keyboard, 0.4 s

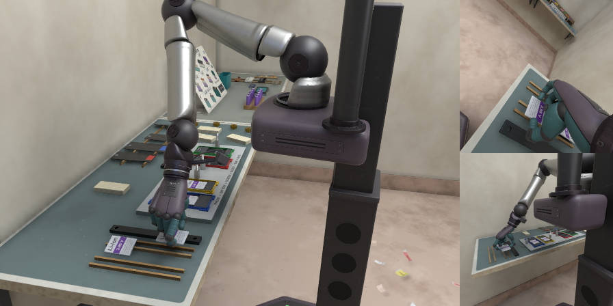R -114 532 761, 0 100 1, -19 1 -98, 27, tips 16 18 107, 16 76 108, 6 44 65, -10 42 57, -22 41 52. Base. Camera 573, 0 39 92, 100 -1 0

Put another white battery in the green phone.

> d12 r39 w86 x15
